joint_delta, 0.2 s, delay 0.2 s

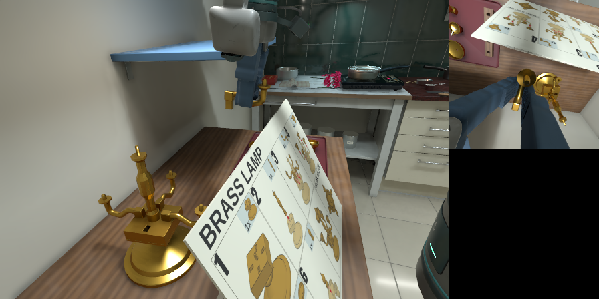R joints -15 15 108 2 48 4, 530 135 288, 13 6 -99, -17 98 3, 10. Torso joints 253. Base. Camera 300 524 412, 53 -72 -45, -82 -57 -5

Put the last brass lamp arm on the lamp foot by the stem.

R396593423472516857490 B500500500
